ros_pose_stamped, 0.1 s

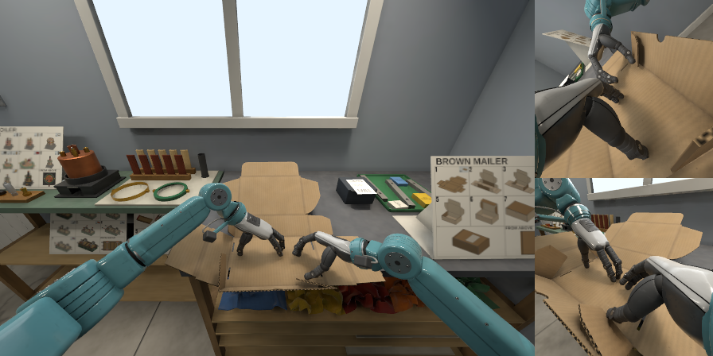R 526 -95 831, -12 66 -74, 96 28 10, 52, tips 15 12 125, 21 79 125, 4 79 125. L 572 21 815, 1 -3 -100, -2 100 -3, 96, tips 15 12 122, 21 -106 124, 4 -107 125. Base. Head 0 29. Camera 214 1 1259, 88 0 -48, 0 -100 0
right_pose: {position: {x: 0.5256, y: -0.0952, z: 0.8307}, orientation: {x: -0.547, y: -0.756, z: -0.251, w: 0.259}}
right_gripper: {position: 0.0521}
right_thumb: {thumb_x: 0.0153, thumb_y: 0.0123, thumb_z: 0.1248}
right_index: {index_x: 0.0211, index_y: 0.0793, index_z: 0.1254}
right_middle: {middle_x: 0.0041, middle_y: 0.0793, middle_z: 0.1251}
left_pose: {position: {x: 0.5722, y: 0.0206, z: 0.8148}, orientation: {x: -0.009, y: 1.000, z: -0.016, w: 0.007}}
left_gripper: {position: 0.0960}
left_thumb: {thumb_x: 0.0151, thumb_y: 0.0123, thumb_z: 0.1220}
left_index: {index_x: 0.0214, index_y: -0.1057, index_z: 0.1240}
left_middle: {middle_x: 0.0039, middle_y: -0.1070, middle_z: 0.1253}
base: {forward: 0.0000, left: 0.0000, turn_left: 0.000}
head: {pan: -0.001, tilt: 0.501}

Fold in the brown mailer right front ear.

right_pose: {position: {x: 0.5441, y: -0.1222, z: 0.8457}, orientation: {x: -0.539, y: -0.719, z: -0.321, w: 0.300}}
right_gripper: {position: 0.0553}
right_thumb: {thumb_x: 0.0153, thumb_y: 0.0092, thumb_z: 0.1244}
right_index: {index_x: 0.0211, index_y: 0.0797, index_z: 0.1254}
right_middle: {middle_x: 0.0041, middle_y: 0.0786, middle_z: 0.1251}
left_pose: {position: {x: 0.5721, y: 0.0214, z: 0.7995}, orientation: {x: -0.014, y: 1.000, z: -0.007, w: 0.000}}
left_gripper: {position: 0.0887}
left_thumb: {thumb_x: 0.0162, thumb_y: 0.0073, thumb_z: 0.1225}
left_index: {index_x: 0.0213, index_y: -0.1058, index_z: 0.1240}
left_middle: {middle_x: 0.0011, middle_y: -0.1070, middle_z: 0.1263}
base: {forward: 0.0002, left: -0.0002, turn_left: 0.000}
